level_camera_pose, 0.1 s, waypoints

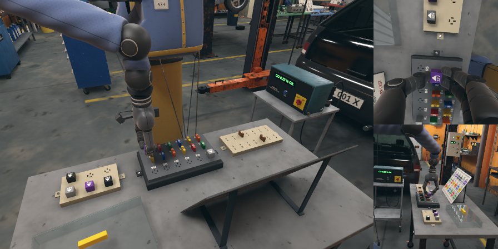R -136 500 578, 0 100 0, -37 -1 93, 19, tips 0 -21 175, 15 21 177, -15 20 178. Base. Camera 620, 0 57 82, 100 0 0
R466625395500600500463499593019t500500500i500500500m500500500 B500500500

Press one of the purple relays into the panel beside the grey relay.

R490625397500600500462500593004t500526488i500479492m500479491
